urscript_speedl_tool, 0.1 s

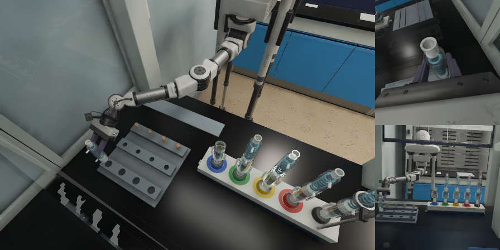R -418 680 360, -48 53 -70, -82 0 57, 37. Base. Camera 862, -4 82 57, 100 4 0

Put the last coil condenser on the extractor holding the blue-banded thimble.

speedl(in_tool([0.080, -0.097, -0.125, 0.00, 0.00, 0.00]), a=5)
rq_move(182)
set_base([0.000, 0.000, 0.00])
